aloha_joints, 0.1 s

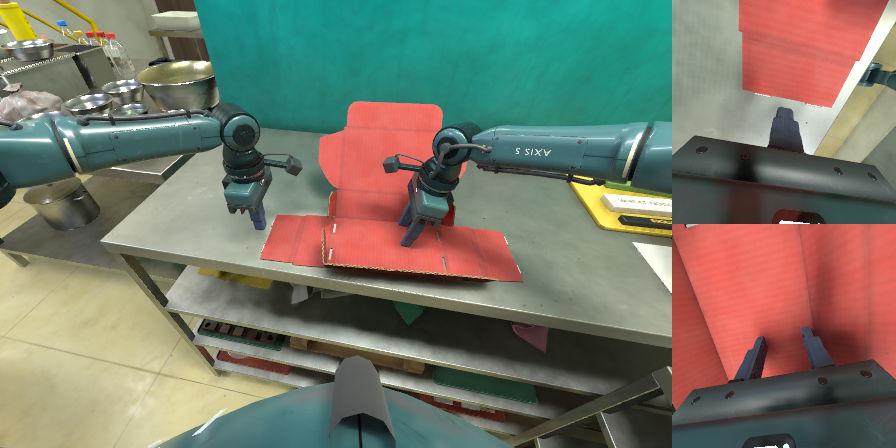R joints 97 29 -112 80 -71 63 -44, 536 -115 17, 1 23 -97, 100 -3 1, 49. L joints 93 36 -101 85 93 -81 135, 524 190 33, 1 0 -100, -100 6 -1, 0. Torso joints 323. Base. Head 4 44. Camera 110 5 435, 72 5 -69, 6 -100 0
[1.623, 0.634, -1.770, 1.482, 1.624, -1.405, 2.348, 0.00, 1.691, 0.510, -1.956, 1.398, -1.244, 1.095, -0.760, 0.45, 0.323, 0.000, 0.000, 0.000, 0.063, 0.763]

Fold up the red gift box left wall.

[1.611, 0.633, -1.772, 1.479, 1.616, -1.394, 2.346, 0.00, 1.677, 0.511, -1.966, 1.402, -1.256, 1.077, -0.754, 0.46, 0.322, 0.000, 0.000, 0.000, 0.063, 0.763]
